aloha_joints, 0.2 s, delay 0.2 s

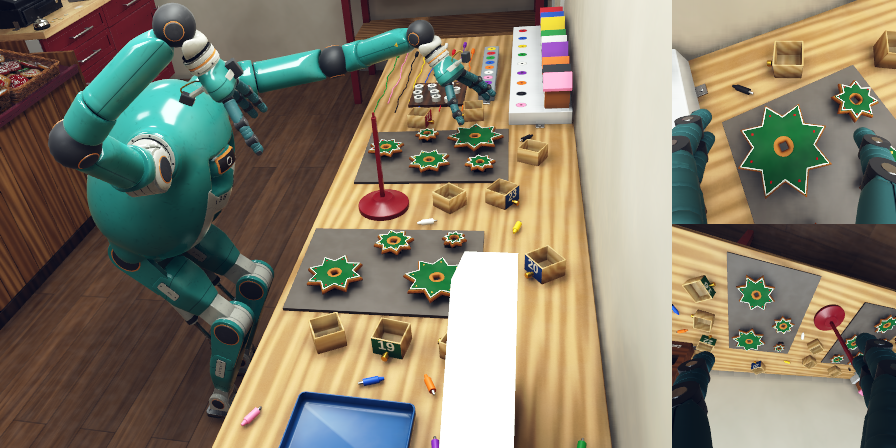R joints 35 129 32 81 -49 100 96, 442 -369 356, 37 19 -91, -32 95 7, 126, tips 0 -75 146, 12 74 147, -12 74 147. L joints 110 49 -44 53 -110 72 -93, 803 201 120, 59 -23 -78, -44 -90 -7, 126, tips 0 75 145, 12 -74 147, -12 -74 147. Torso joints 349. Base. Camera 920 -1399 866, -27 79 -56, 96 23 -14
[1.918, 0.858, -0.774, 0.928, -1.924, 1.255, -1.621, 1.00, 0.000, 0.075, 0.145, 0.012, -0.074, 0.147, -0.012, -0.074, 0.147, 0.604, 2.252, 0.556, 1.422, -0.863, 1.744, 1.679, 1.00, 0.000, -0.075, 0.146, 0.012, 0.074, 0.147, -0.012, 0.074, 0.147, 0.349, 0.000, 0.000, 0.000]

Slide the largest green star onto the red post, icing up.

[1.918, 0.857, -0.775, 0.927, -1.925, 1.255, -1.621, 1.00, 0.000, 0.075, 0.145, 0.012, -0.074, 0.147, -0.012, -0.074, 0.147, 0.829, 2.021, 0.332, 1.367, -1.066, 1.625, 1.200, 1.00, 0.000, -0.075, 0.146, 0.012, 0.074, 0.147, -0.012, 0.074, 0.147, 0.349, 0.000, 0.000, 0.000]
